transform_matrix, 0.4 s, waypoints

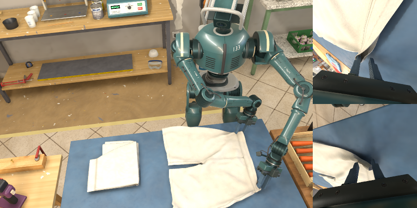R 297 124 36, 31 -28 -91, -14 93 -34, 36. L 634 176 34, 52 -34 -78, -14 87 -47, 24. Base. Camera 1279 -237 1289, -69 -8 -72, -5 100 -6
right matrix: -0.940 -0.138 0.312 0.297 -0.230 0.932 -0.281 0.124 -0.251 -0.336 -0.908 0.036; gripper: 0.036
left matrix: -0.841 -0.135 0.524 0.634 -0.352 0.872 -0.340 0.176 -0.411 -0.470 -0.781 0.034; gripper: 0.024
base: 0.000 0.000 0.000

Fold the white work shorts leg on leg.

right matrix: -0.942 -0.141 0.303 0.295 -0.212 0.953 -0.216 0.139 -0.259 -0.268 -0.928 0.046
left matrix: -0.839 -0.137 0.526 0.622 -0.356 0.869 -0.342 0.199 -0.411 -0.475 -0.778 0.047
